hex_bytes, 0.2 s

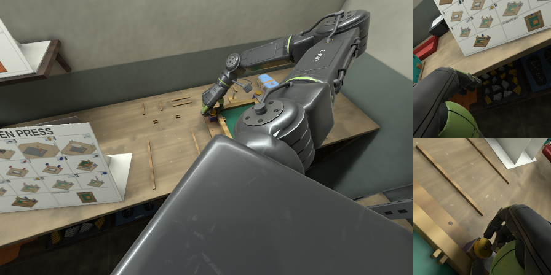R 27 523 463, 0 100 0, -86 0 -51, 21, tips 17 22 107, 17 72 108, 7 44 74, -10 40 66, -22 39 59. L -454 413 -202, 1 100 0, 54 0 -84, 96, tips 15 12 123, 21 -106 124, 4 -106 125, -13 -107 122, -28 -104 102. Base. Head -57 57. Camera 1382, 0 84 54, 100 0 0

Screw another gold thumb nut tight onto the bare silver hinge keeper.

7F78067FD800800800E0780C85D7F880D7C27FD800800800800800800800800800800800800800800800000800800800800800800800800800800800800800800800800800800800800
